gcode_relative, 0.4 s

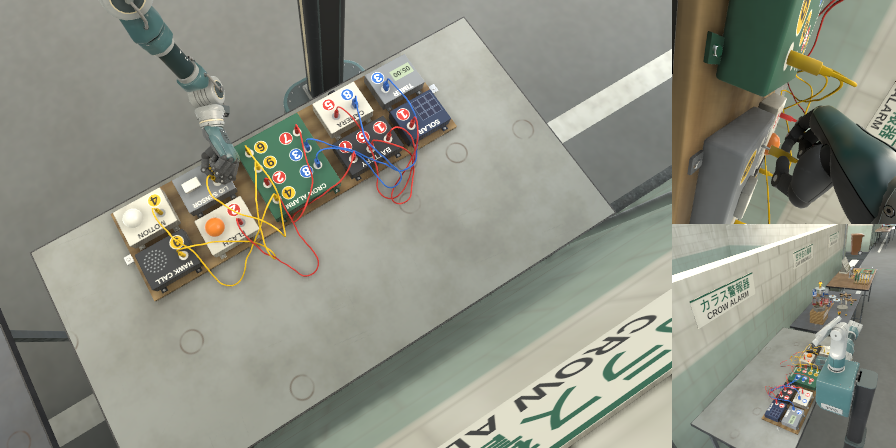R 312 -568 66, 46 -80 -38, 87 50 -1, 0, tips 18 35 106, 19 55 108, 7 45 62, -10 43 56, -22 42 51. Base. Camera 804 -498 1187, -20 12 -97, 52 86 0

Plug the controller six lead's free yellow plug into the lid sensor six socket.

G91 G1 X-0.2 Y2.0 Z-0.7 A-0.6 B-0.7 C0.0 S0.0
M100 (thumb) -0.1 1.6 -0.8
M100 (index) 0.5 -1.8 -1.3
